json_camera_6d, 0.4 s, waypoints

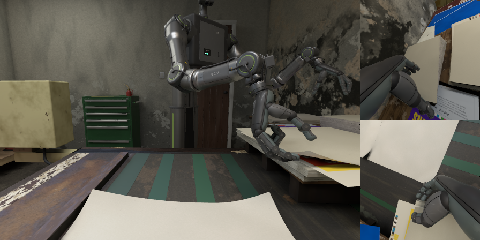R 293 62 458, 73 61 -32, -63 77 4, 44, tips 18 24 148, 28 86 149, 7 86 149, -12 48 79, -26 47 71. L 805 -150 1007, 0 99 16, -68 -12 72, 114, tips 18 13 147, 25 -124 148, 5 -124 149, -15 -125 145, -33 -123 122. Camera 306, 0 -99 -16
{"right": {"position": [0.293, 0.062, 0.458], "rotation": [-0.266, -0.175, -0.948, -0.634, 0.772, 0.035], "gripper": 0.044, "thumb": [0.018, 0.024, 0.148], "index": [0.028, 0.086, 0.149], "middle": [0.007, 0.086, 0.149], "ring": [-0.012, 0.048, 0.079], "little": [-0.026, 0.047, 0.071]}, "left": {"position": [0.805, -0.150, 1.007], "rotation": [-0.730, 0.110, -0.674, -0.683, -0.116, 0.721], "gripper": 0.114, "thumb": [0.018, 0.013, 0.147], "index": [0.025, -0.124, 0.148], "middle": [0.005, -0.124, 0.149], "ring": [-0.015, -0.125, 0.145], "little": [-0.033, -0.123, 0.122]}}

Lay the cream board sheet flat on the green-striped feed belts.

{"right": {"position": [0.320, 0.063, 0.478], "rotation": [-0.266, -0.175, -0.948, -0.635, 0.772, 0.035], "gripper": 0.032, "thumb": [0.018, 0.029, 0.148], "index": [0.028, 0.079, 0.149], "middle": [0.007, 0.079, 0.149], "ring": [-0.012, 0.048, 0.078], "little": [-0.025, 0.047, 0.071]}, "left": {"position": [0.805, -0.150, 1.007], "rotation": [-0.730, 0.109, -0.674, -0.683, -0.115, 0.721], "gripper": 0.114, "thumb": [0.018, 0.013, 0.147], "index": [0.025, -0.124, 0.148], "middle": [0.005, -0.124, 0.149], "ring": [-0.015, -0.125, 0.145], "little": [-0.033, -0.123, 0.122]}}
